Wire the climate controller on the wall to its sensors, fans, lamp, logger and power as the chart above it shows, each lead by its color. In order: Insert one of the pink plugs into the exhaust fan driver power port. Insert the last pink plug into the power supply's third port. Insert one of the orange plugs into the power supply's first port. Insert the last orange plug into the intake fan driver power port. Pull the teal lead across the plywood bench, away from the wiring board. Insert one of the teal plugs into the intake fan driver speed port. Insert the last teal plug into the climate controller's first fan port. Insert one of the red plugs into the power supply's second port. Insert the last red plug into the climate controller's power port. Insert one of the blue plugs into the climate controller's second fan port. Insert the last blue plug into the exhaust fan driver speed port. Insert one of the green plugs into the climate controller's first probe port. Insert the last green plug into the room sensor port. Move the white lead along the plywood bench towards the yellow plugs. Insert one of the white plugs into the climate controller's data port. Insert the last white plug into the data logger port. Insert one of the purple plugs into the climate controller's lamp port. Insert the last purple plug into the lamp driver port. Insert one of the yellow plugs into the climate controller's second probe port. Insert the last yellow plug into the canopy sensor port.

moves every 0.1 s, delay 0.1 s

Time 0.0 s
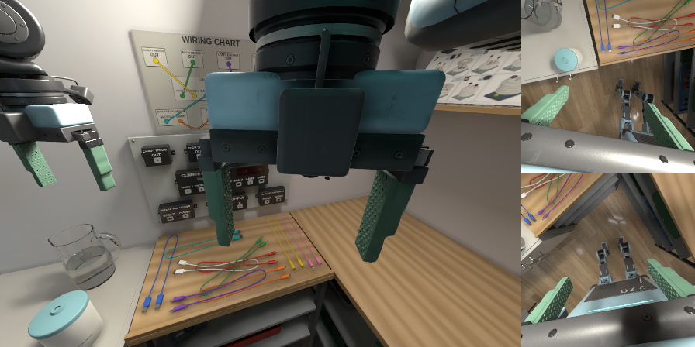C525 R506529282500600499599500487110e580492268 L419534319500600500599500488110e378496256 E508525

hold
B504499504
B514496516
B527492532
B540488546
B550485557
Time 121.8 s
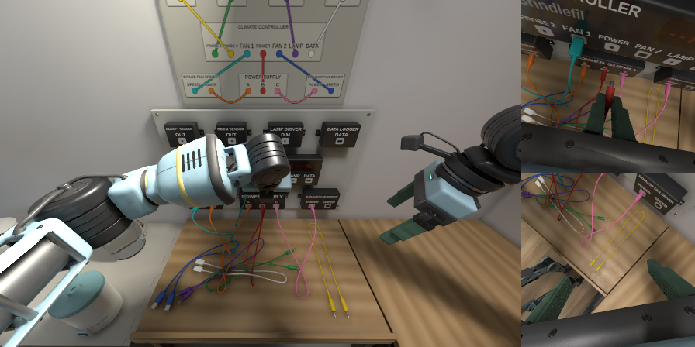C534 R566570316471594521559501580110e637547258 L502583351500585552600500499011e428551304 E500534

L497502516496499500500
L496502521495499500500
L496502522495499500500
L498501518
L499500514e505495500
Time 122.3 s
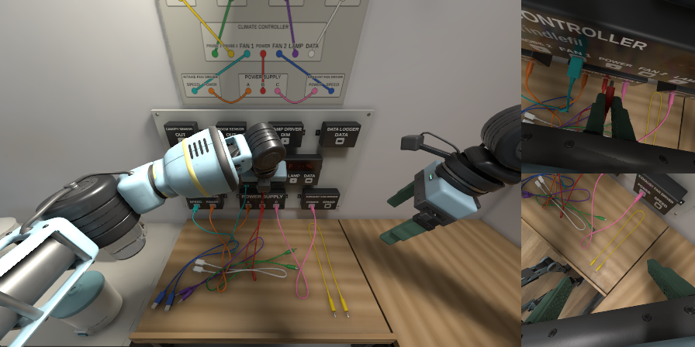C534 R566570316471594521559501580110e637547258 L501584360500589545600500501011e431551304 E500534

L499499511
L500499510
L500501509
L500500508
L501499506
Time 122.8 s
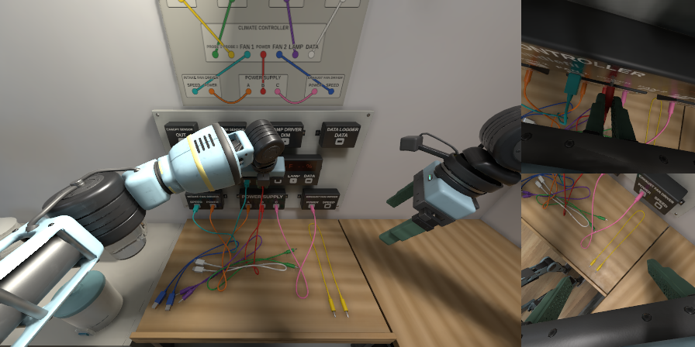C534 R566571316471594521559501580110e637547258 L500585365499589545600500501011e434549305 E500534

hold
hold
L501499509
L501500513502500499500
L501500513503500499500
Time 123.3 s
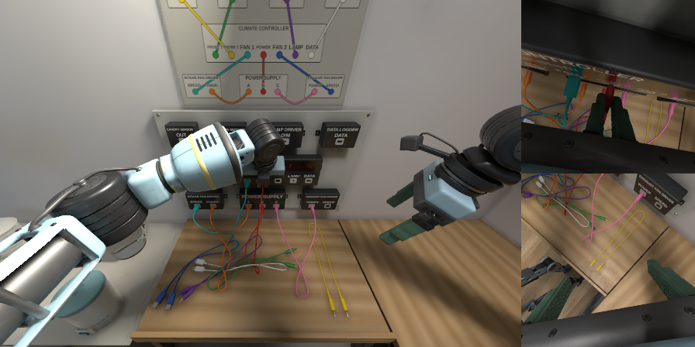C533 R566571316471594521559500580110e637547259 L501585367499590544600500501011e435549305 E500534

L501500508
L500500506
L500499503501500500500
L501499501
L501499499
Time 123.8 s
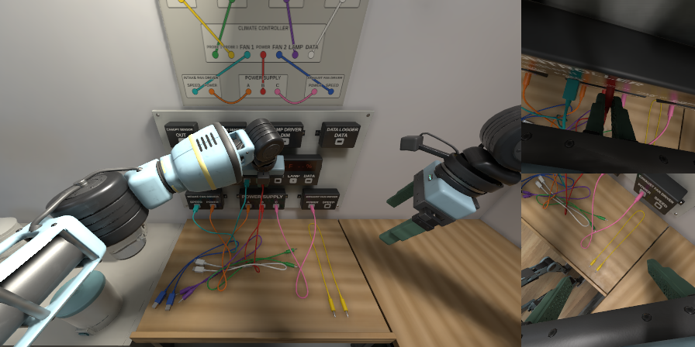C534 R566571316471594521559500580110e637547258 L500585367499590544600500501011e435549305 E500534

hold
hold
hold
L501499504
L501499507
L500499508
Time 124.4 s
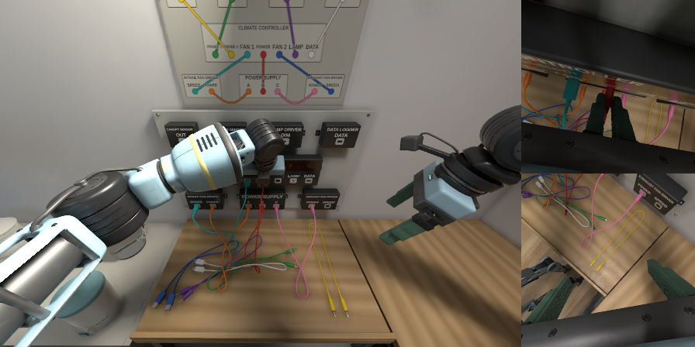C534 R566571316471594521559500580110e637547259 L501585367499590544600501501011e435550305 E500534

hold
L500499505
L500500502502500499513
hold
hold
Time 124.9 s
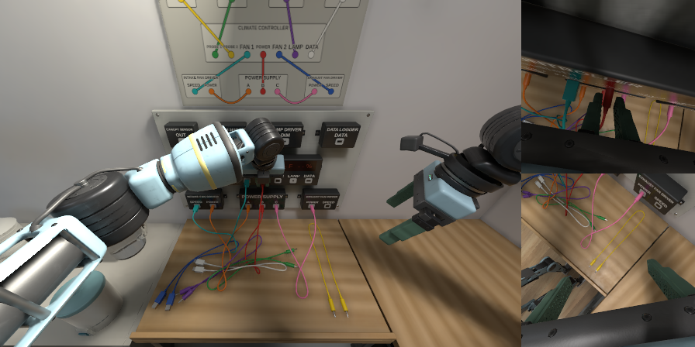C534 R566571316471594521559501580110e637547258 L500584367499590544600500502018e435549305 E500534

L500500499
L500498498
L500490494
L500481488
L500475480
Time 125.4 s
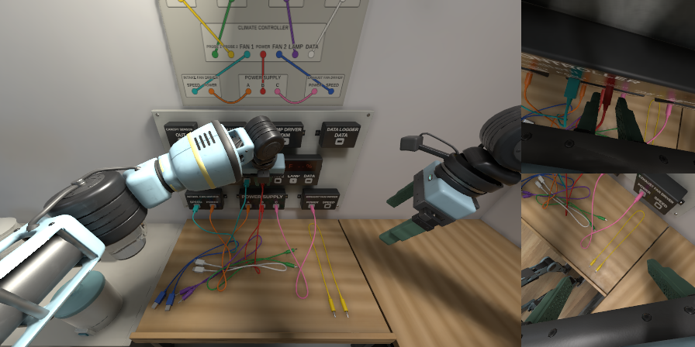C534 R566571316471594521559501580110e637547258 L501582366500589545600500501024e435549304 E500534

L499476471500501500506e489487500
L498483458500503500500e482492499
L496492447500507500500e476500498
L489500445501516500500e466507496
L483505449501524500500e456511492
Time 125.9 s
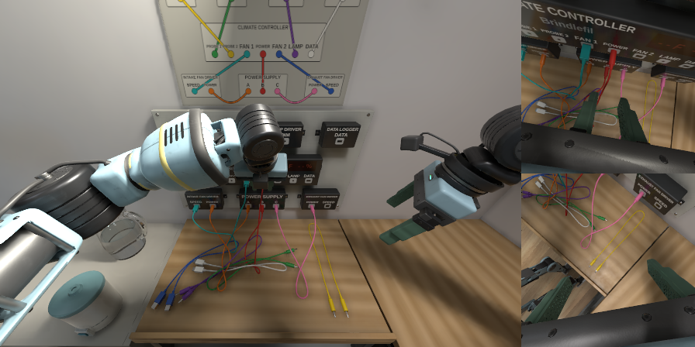C534 R566571316471594521559501580110e637547258 L500573348502589546600500496030e426545304 E500534

L480507455501529500500e454512489
L480506459502531500500e453512485
L480508461501532500500e454514482
L481507463501532499500e455513479
L480510465501532498500
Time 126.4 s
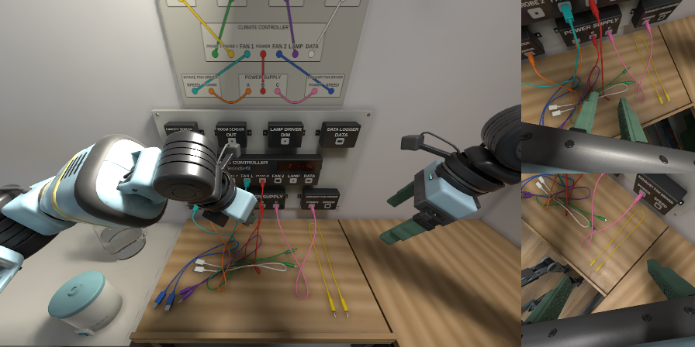C534 R566570316471593521559501580110e637547258 L489576322528587541582501442030e402551297 E500534

L479510468501531498500
L479510472500531498500
L480512475500532498500
L480513478500532498500
L479513480500531498500
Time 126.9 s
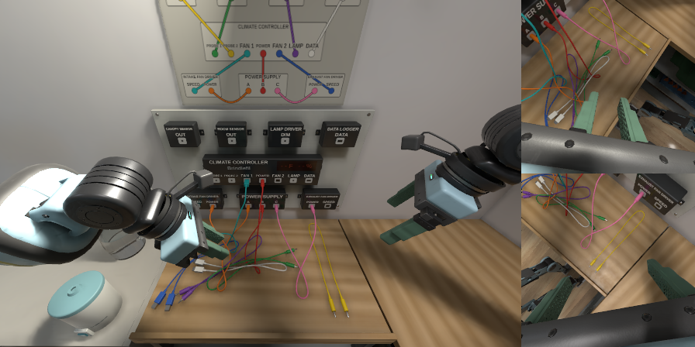C534 R566570316471594521559501580110e637547258 L478581306549585518536499407030e381558283 E500534

L478513482500531498500
L478513484501531498500
L478515485501531498500
L478515486500531498500
L477515487500531498500e495504491
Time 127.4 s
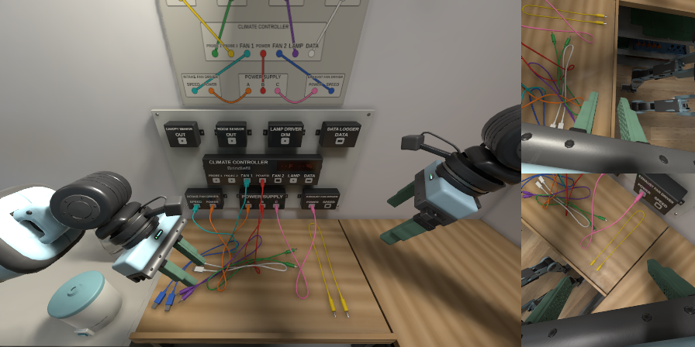C534 R566570316471594521559501580110e637547258 L466589297554583488480499402030e371563270 E500534

L476516488500532498500e497503495
L475517489500532498500
L474517491500531499500
L474516492499531499500
L474517492499531499500
